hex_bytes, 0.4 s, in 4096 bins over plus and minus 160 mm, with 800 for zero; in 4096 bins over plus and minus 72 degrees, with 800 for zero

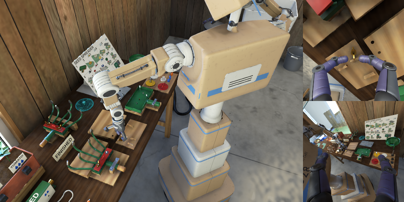R 327 604 1253, -87 40 -29, -10 44 90, 126, tips 0 -74 146, 0 74 147. L -190 1094 801, 0 100 0, -59 0 81, 24, tips 0 20 130, 0 -20 131. Base. Camera 1955, -1 71 71, 100 1 0

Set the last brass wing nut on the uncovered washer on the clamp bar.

8008008008008008000008008008008008008007FC80197A8057FD7E9CF2800800800800800800800800800
